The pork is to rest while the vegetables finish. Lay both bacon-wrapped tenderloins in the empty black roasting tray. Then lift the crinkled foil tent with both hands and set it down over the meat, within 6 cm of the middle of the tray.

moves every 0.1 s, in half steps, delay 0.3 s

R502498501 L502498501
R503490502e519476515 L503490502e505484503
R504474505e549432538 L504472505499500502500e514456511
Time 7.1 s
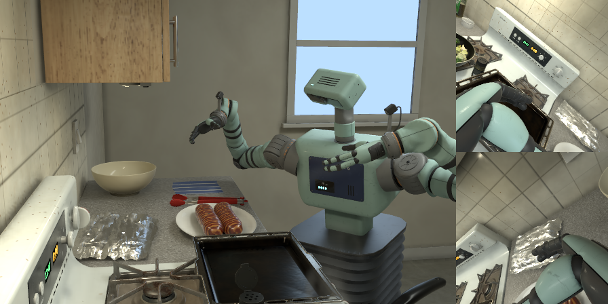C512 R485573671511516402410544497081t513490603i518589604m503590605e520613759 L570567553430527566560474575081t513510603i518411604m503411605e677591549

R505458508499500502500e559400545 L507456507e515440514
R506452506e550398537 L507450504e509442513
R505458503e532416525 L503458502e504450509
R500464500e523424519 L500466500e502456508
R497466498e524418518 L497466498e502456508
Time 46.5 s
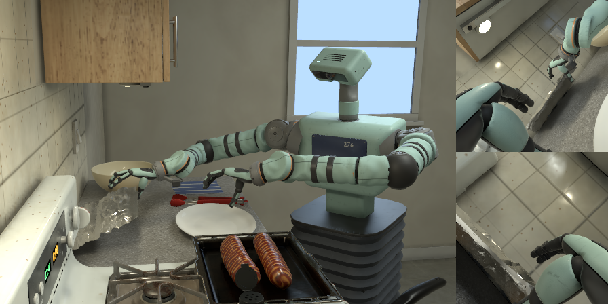C512 R424613628441577478428437472077t512495604i518584605m503585605e483598718 L499602589446583513581556480075t513504605i518417605m503417605e610575554

Rt500505500i500495500m500495500
Rt500505500i500495500m500495500
Rt500505500i500495500m500495500
Rt500505500i500495500m500495500
Rt500504500i500495500m500495500
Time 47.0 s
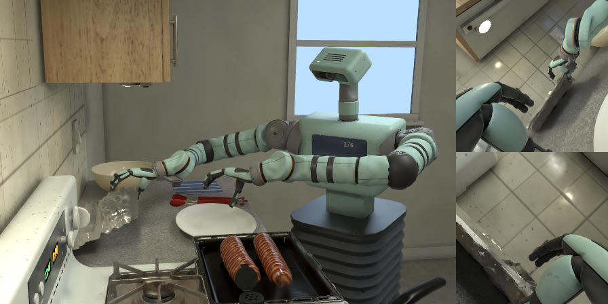C512 R424613628441577478428437472060t512504604i518576605m504577605e483598718 L499602589446583513581556480075t513504605i518417605m503417605e610575554

Rt500504500i500495500m500495500
Rt500504500i500495500m500495500
Rt500504500i500495500m500495500
Rt500504500i500495500m500495500
Rt500504500i500495500m500495500
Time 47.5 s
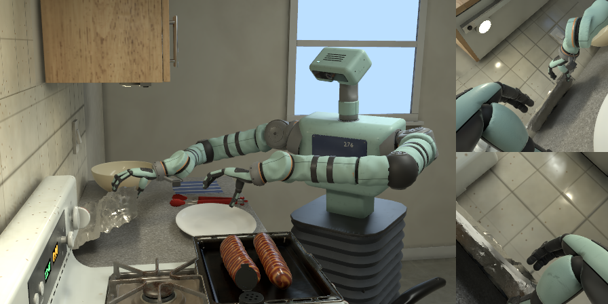C512 R424613628441577478428437472047t512510604i518569605m504570605e483598718 L499602589446583513581556480075t513504605i518417605m503417605e610575554

Rt500504500i500495500m500495500
Rt500504500i500495500m500495500
Rt500504500i500495500m500495500
Rt500504500i500495500m500495500
Rt500499500i501500500m500495500
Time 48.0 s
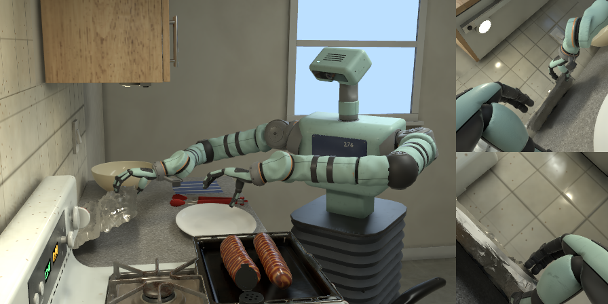C512 R424613628441577478428437472034t512515604i518561605m504562605e483598718 L499602589446583513581556480075t513504605i518417605m503417605e610575554

Rt500503499i500498499m500499499
Rt501505499i500496499
Rt501506499
Rm500498500
Rt500503500i500496499m500497500
hold
Rm500497499
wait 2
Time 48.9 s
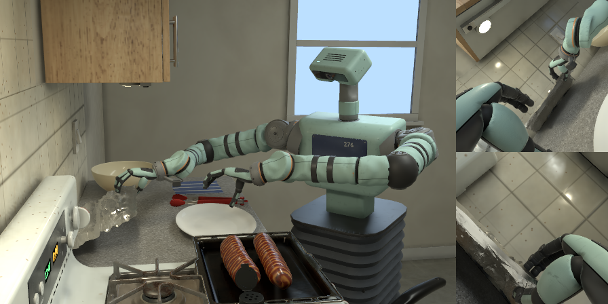C512 R424613628440577478428436472024t513521604i518556605m504558605e483598718 L499602589446583513581556480075t513504605i518417605m503417605e610575554

R521496504
R542496508
R553496510
R557496510
R560496510501500498500e506504513
R560496510
R558498509
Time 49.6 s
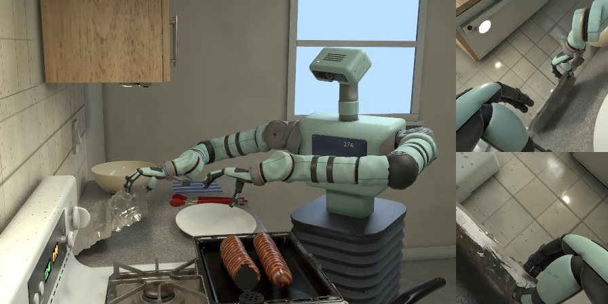C512 R432613630440577477428436472024t513521604i518556605m504558605e484599720 L499602590446583513581556480075t513504605i518417605m503417605e610575554

R558498509
R560496510
R559496512
R551496509e506514499
R539496506e502510497
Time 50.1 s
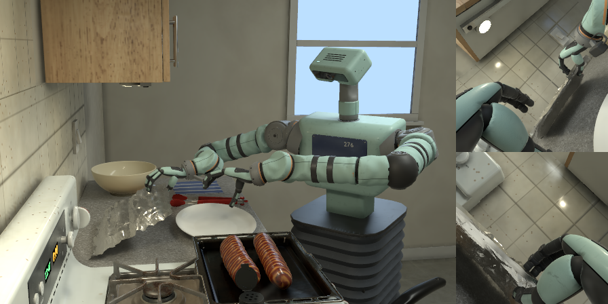C512 R450613633440577477428436472023t513521604i518556605m504558605e488604724 L499602589446583513581556480075t513504605i518417605m503417605e610575554

R521498504
R509498501
hold
hold
hold
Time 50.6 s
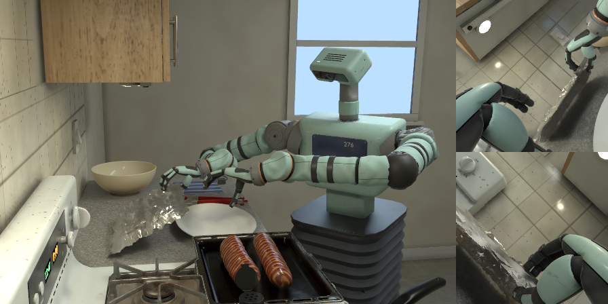C512 R458613634440577478428436472023t513521604i518556605m504558605e489607723 L499602589446583513581556480075t513504605i518417605m503417605e610575554

Le499522502
Le500554504
Le498574511
L502498501e494582517
Rt499502500 Le491582525
Le489574529
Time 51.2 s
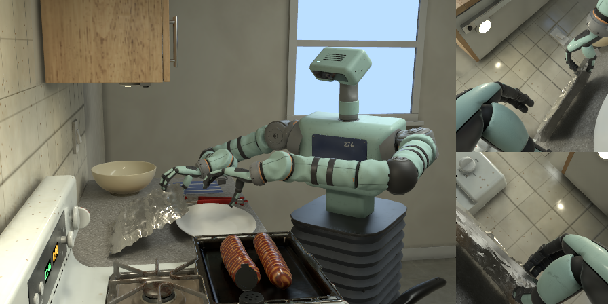C512 R458613634441577478428437472023t513521604i518556605m504558605e489607723 L499602590446583513581556480075t513504605i518417605m503417605e610580555

hold
L504498500500500500500
hold
hold
hold
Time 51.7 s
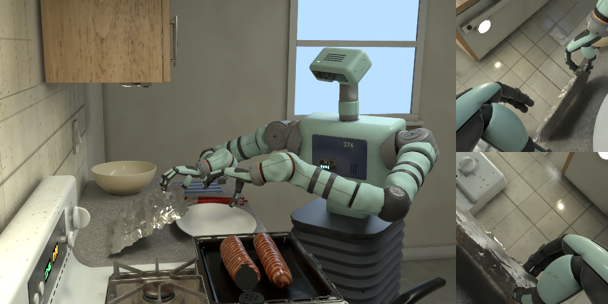C512 R458613634441577478428437472023t512521604i518556605m504558605e489607723 L499602590446583513581556480075t513504605i518417605m503417605e609598560

L483500504501502503500t500505499i500494499m500495500
L461506506504504505500t500506499m500493500
L438512508506504506500t500505499i500495499e450504537
R502498501 L424516511507504507500e436502552
L427518515506502506500
L437520517502500504500
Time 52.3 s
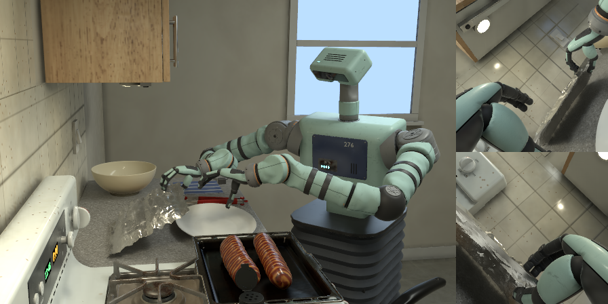C512 R458613634441577478428437472023t512521604i518556605m504558605e489607723 L492604590445582516579558480081t513509604i518412604m503412605e602598564

L450520515501500503500
L458518514
L468514513e464486541
L474512512e472482532
L477510509e472482532
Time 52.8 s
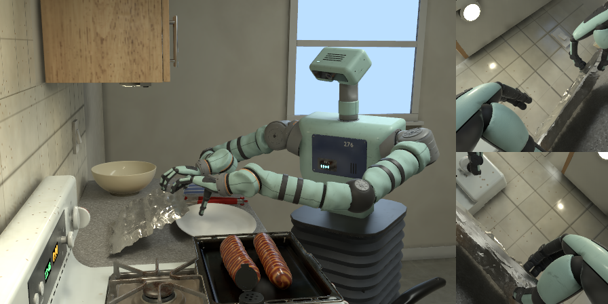C512 R458613634441577478428437472023t512521604i518556605m504558605e489607723 L475609594443579521577561480081t513510603i518411604m503410605e590598576

L480510509e470482536
L480506509
L483506508
L493504507
hold
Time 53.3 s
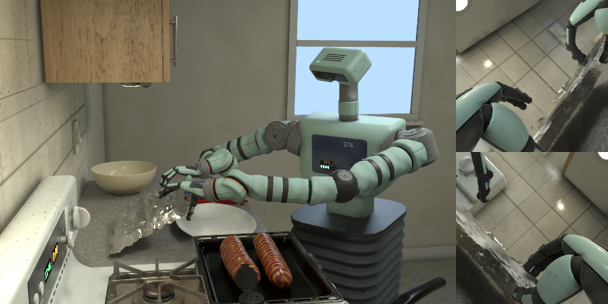C512 R458613634441577478428437472023t512521604i518556605m504558605e489607723 L467614597443579521577561480081t513510603i518411604m503410605e582593586

hold
hold
hold
hold
L508496503
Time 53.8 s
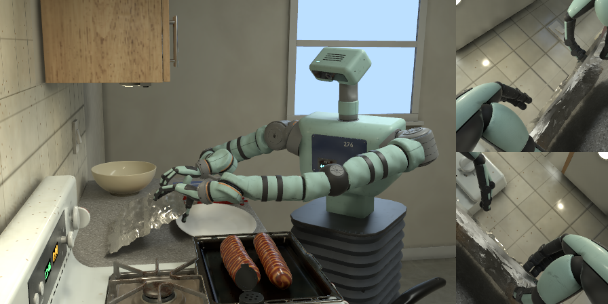C512 R458613634441577478428437472023t512521604i518556605m504558605e489607723 L464615598442579521577561480081t513511603i518411604m503410605e578591592

hold
hold
hold
Lt500495501i500509501m500505500
hold
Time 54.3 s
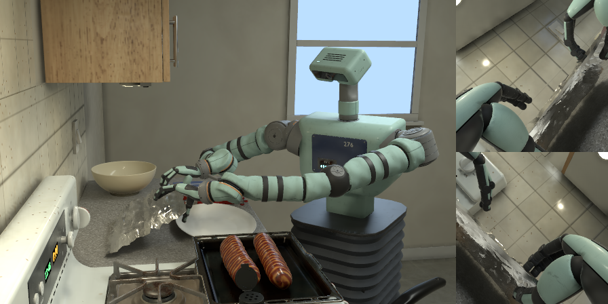C512 R458613634441577478428437472023t512521604i518556605m504558605e489607723 L464615598442579520577561480081t513511603i518411604m503410605e579592591

Lt500495501i500507501m500505500
Lt500494500i500506500m500505500
Lt500494500i500506500m500505500
Lt500495500m500505500
Lt500495500i500505500m500505500
Lt500494500i500506500m500505500
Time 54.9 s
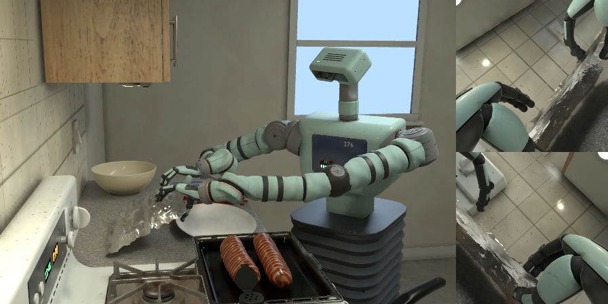C512 R458613634441577478428437472023t512521604i518556605m504558605e489607723 L464615598442579520577561480073t513504605i518421605m503416605e579592591

Lm500505500
Lt500495500i500505500m500505500
Lt500495500i500505500m500505500
Lt500495500i500505500m500505500
Lt500495500i500505500m500505500
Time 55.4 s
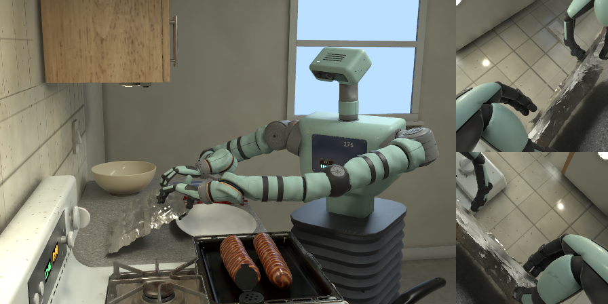C512 R458613634441577478428437472023t512521604i518556605m504558605e489607723 L464615598442579520577561480056t513495604i518430605m503424605e579592591

Lt500495500i500505500m500505500
Lt500496500i500505500m500505500
Lt500501500i500499500m500505500
Li500499500m500505500
Lm500505500
